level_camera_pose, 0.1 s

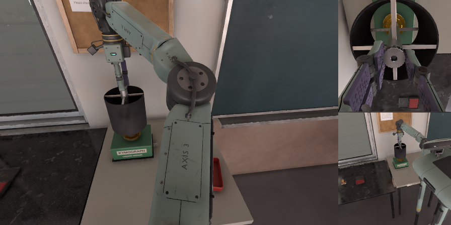R -175 265 545, 1 100 0, 11 0 -99, 29. Base. Camera 614, 0 59 81, 100 0 0
R456566386501600500511500401029 B500500500

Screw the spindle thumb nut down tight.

R456566386501600500463501407020
